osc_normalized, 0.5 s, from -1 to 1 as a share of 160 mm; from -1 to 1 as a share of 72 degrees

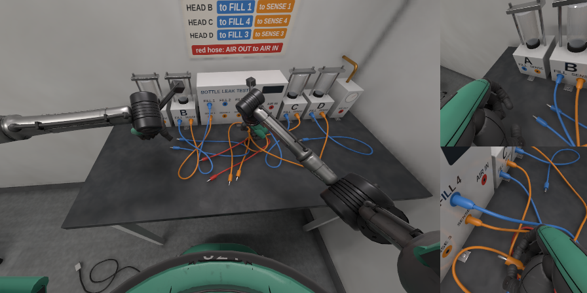R 551 -114 902, 35 34 -87, 7 -94 -34, 2, tips 19 35 106, 19 57 107, 7 46 62, -10 43 55, -22 42 51. L 460 193 978, 22 -15 -96, -57 -82 0, 14, tips 17 -27 107, 17 -67 108, 6 -44 74, -10 -40 66, -21 -39 59. Base. Head 0 47. Camera 109 1 1351, 63 0 -78, 0 -100 0

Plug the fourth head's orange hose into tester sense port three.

[0.233, 0.134, -0.099, -0.002, 0.003, -0.001, 1.00, 0.006, 0.051, -0.035, 0.016, -0.045, -0.037, 0.000, 0.000, 0.000, 0.000, 0.000, 0.000, 0.000, 0.000, 0.000, 0.000, 0.000, 0.000, 0.000, 0.000, 0.000, 0.71, 0.000, 0.000, 0.000, 0.000, 0.000, 0.000, 0.000, 0.000, 0.000, 0.000, 0.000, 0.000, 0.000, 0.000, 0.000, 0.000, 0.000, 0.000, 0.000, 0.000]
